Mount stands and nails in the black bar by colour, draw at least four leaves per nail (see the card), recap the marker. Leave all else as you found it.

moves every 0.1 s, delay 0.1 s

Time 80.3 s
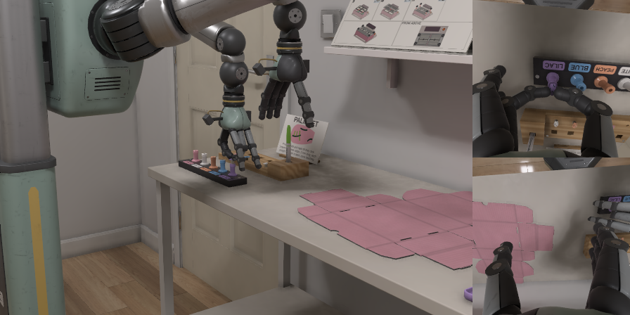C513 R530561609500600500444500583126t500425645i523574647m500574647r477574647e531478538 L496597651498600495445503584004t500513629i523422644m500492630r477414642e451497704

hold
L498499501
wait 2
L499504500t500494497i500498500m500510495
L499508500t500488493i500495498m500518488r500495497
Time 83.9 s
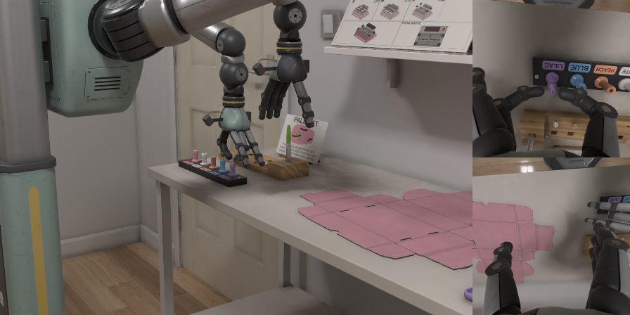C513 R530561609499600500444500583126t500425645i523574647m500574647r477574647e531478538 L496597652498600495445503584020t500520629i523400631m500482631r477399631e451497704

L499484519r500496496
L500492535499500499500r500496496
L501498547498500498500
L501501551498500497500
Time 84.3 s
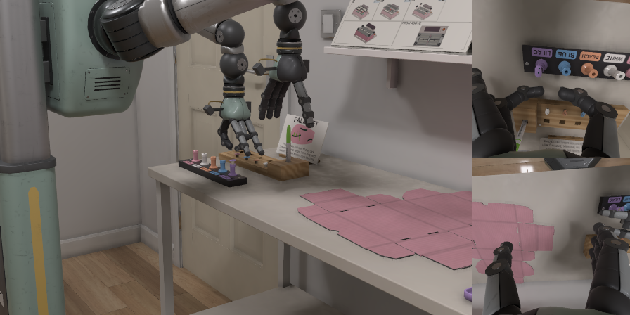C513 R530561609500600500444499583126t500425645i523574647m500574647r477574647e531478538 L497592662499600494445504584020t500520629i523398629m500482631r477401633e447493709

L501502552e476499521
L501501551499499498500e479498516
L502500552499499497500r500496496e479499515
L502502552499500498500
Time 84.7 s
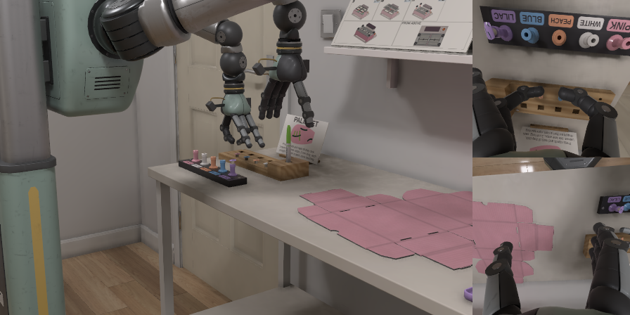C513 R530561610500600500444500583126t500425645i523574647m500574647r477574647e531478538 L499593685502600492445508583020t500520629i523398629m500482631r477402633e436493719

L502505548499500498500
L501510541500500498500
L499515524r500496496
L499517507500500499500
